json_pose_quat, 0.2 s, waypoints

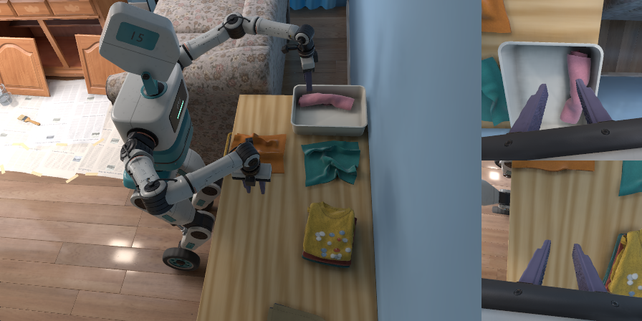R 467 -257 202, 0 14 -99, 100 0 0, 40. L 618 321 181, 6 1 -100, -19 98 0, 52. Base. Camera 690 -1072 1493, -18 58 -79, 98 16 -11
{"right": {"position": [0.467, -0.257, 0.202], "rotation": [0.050, -0.706, -0.705, -0.049], "gripper": 0.040}, "left": {"position": [0.618, 0.321, 0.181], "rotation": [0.032, -0.098, 0.995, 0.003], "gripper": 0.052}, "base": [0.000, 0.000, 0.000]}

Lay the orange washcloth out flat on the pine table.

{"right": {"rotation": [0.049, -0.706, -0.705, -0.050]}, "left": {"position": [0.618, 0.321, 0.182], "rotation": [0.034, -0.097, 0.995, 0.003]}, "base": [-0.049, 0.000, 0.006]}
